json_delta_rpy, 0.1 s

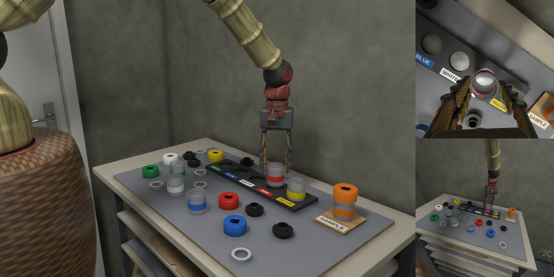R 735 -122 952, 1 0 -100, 56 -83 1, 56. Base. Camera -14 -751 1360, 58 75 -31, 78 -62 -3

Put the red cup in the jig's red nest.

{"arm": {"grip": 0.40}}
